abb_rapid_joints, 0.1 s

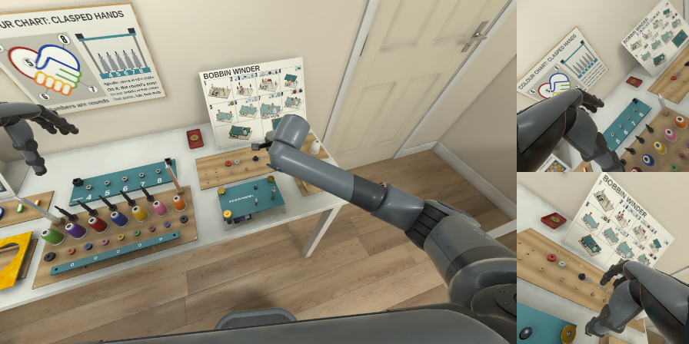R joints 35 38 -49 105 21 -75 57, 604 -98 113, -1 -1 -100, 100 5 -1, 45, tips 17 4 125, 27 86 121, 6 44 75, -13 40 67. L joints 3 58 22 131 59 -96 24, 480 400 324, 0 1 -100, -100 -1 0, 96, tips 17 13 122, 29 -106 123, 6 -107 125, -18 -107 121. Torso joints 703. Base. Head -5 52. Camera 125 -6 645, 61 -5 -79, -9 -100 0
T_ROB_R: MoveAbsJ [35.2,38.3,-49.3,104.9,21.3,-75.2,57.3], vmax, fine, tool0;
T_ROB_R: g_MoveTo 45.0;
T_ROB_R: Set_thumb [17.2,3.6,124.9];
T_ROB_R: Set_index [27.3,86.3,121.3];
T_ROB_R: Set_middle [5.6,43.9,75.2];
T_ROB_R: Set_ring [-13.1,40.4,66.5];
T_ROB_L: MoveAbsJ [2.6,57.5,22.3,130.6,58.6,-95.5,23.8], vmax, fine, tool0;
T_ROB_L: g_MoveTo 96.0;
T_ROB_L: Set_thumb [16.9,12.6,122.0];
T_ROB_L: Set_index [29.1,-106.0,123.5];
T_ROB_L: Set_middle [5.6,-106.9,124.6];
T_ROB_L: Set_ring [-18.0,-107.0,121.0];
Set_torso [703.3];
Set_base [0.0,0.0,0.0];
Set_head [-4.9,51.9];

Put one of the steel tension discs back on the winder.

T_ROB_R: MoveAbsJ [38.4,36.6,-49.5,94.0,25.0,-66.1,50.3], vmax, fine, tool0;
T_ROB_R: g_MoveTo 37.8;
T_ROB_R: Set_thumb [17.1,7.0,119.0];
T_ROB_R: Set_index [26.2,75.1,109.0];
T_ROB_R: Set_middle [5.6,44.0,75.4];
T_ROB_R: Set_ring [-13.3,40.5,66.0];
Set_head [-5.1,51.9];
